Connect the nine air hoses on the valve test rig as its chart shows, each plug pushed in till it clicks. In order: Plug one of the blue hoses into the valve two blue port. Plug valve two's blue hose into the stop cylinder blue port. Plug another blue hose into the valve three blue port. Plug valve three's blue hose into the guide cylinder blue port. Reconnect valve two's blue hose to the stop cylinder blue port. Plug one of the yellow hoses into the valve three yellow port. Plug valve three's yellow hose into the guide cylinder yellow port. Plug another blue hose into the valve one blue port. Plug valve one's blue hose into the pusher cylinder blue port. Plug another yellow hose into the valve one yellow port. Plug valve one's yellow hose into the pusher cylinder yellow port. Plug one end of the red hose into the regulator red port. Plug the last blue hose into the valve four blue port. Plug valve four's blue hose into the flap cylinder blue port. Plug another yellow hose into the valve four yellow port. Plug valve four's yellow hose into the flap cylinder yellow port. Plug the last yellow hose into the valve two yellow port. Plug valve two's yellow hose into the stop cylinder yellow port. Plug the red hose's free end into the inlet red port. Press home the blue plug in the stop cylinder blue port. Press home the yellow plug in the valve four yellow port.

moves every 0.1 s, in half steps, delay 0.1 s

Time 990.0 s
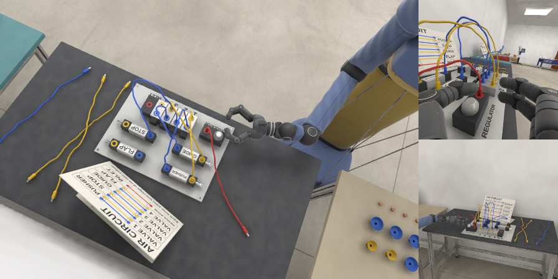C571 R543779370401507511511492599040t500468659i515530660m485530660e701772447

R517478614502490494500
R510486611499494491500
R505488611495498487500
R499490610492498484500e504446614
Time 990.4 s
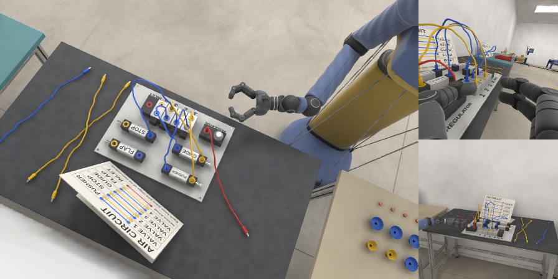C571 R546775394401513504503492600040t500468659i515531660m485531660e705763474

R494490608493496482500e492436622
R487492597494496482500e484434615
R484494580495496485500e479440597
R482492558498496490500e478452573
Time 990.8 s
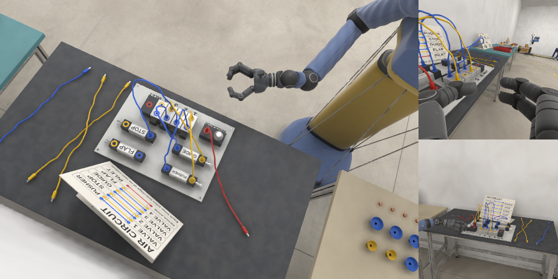C571 R544774415403525501500497600040t500468659i515531660m485531660e703750497

R486494539e480464552
R492494518e487480527
Re493492510
hold
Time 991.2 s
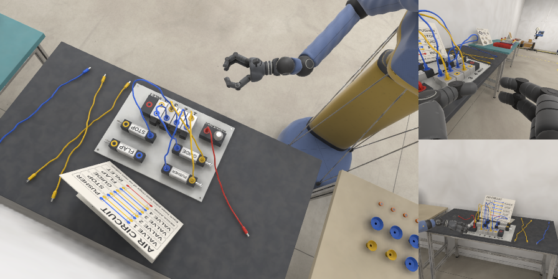C571 R541774423404528499498498600040t500468659i515531660m485531660e700745504

hold
hold
R501500498
R502502496
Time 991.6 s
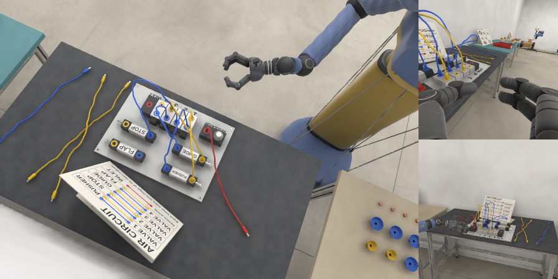C571 R541774423404528499499498600040t500468659i515531660m485531660e701746503

hold
R502500496
hold
R501498498
hold
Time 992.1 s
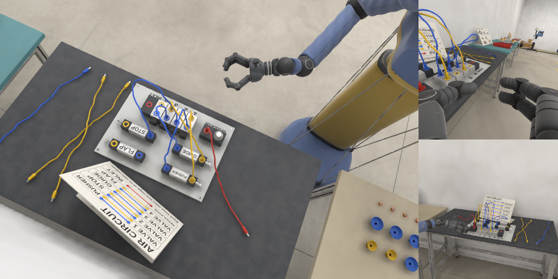C571 R541774422404528499499498600040t500468659i515531660m485531660e701746503

B500499500
B501495500
B502491500
B502487500
B503482500
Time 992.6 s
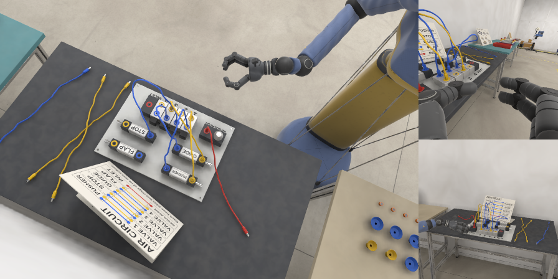C571 R539774423404528499499498600040t500468659i515531660m485531660e697746505

B504478500
B505474500
B505471500
B506467500
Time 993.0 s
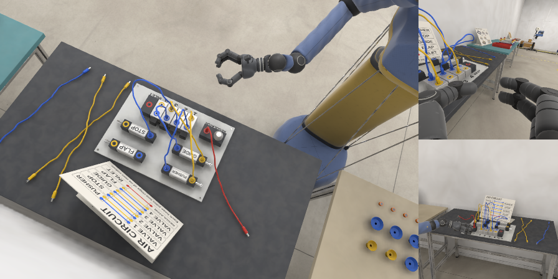C571 R530774428404528499499498600040t500468659i515531660m485531660e688746509

B506464500
B507461500
B507458500
B508455500
